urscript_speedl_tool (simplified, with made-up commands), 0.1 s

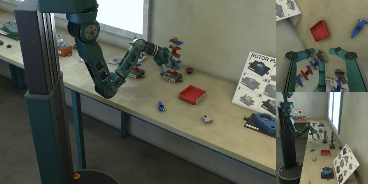R 192 833 1561, 48 82 31, -88 43 21, 46, tips 0 -31 152, 27 15 152, -27 16 153. Base. Camera 1037, 1 53 85, 100 -2 0

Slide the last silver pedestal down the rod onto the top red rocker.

speedl(in_tool([0.186, -0.135, 0.126, 0.13, 0.24, -0.11]), a=5)
rq_move(175)
set_thumb([0.000, 0.000, 0.000])
set_index([0.000, 0.000, 0.000])
set_middle([0.000, 0.000, 0.000])
set_base([0.000, 0.000, 0.00])
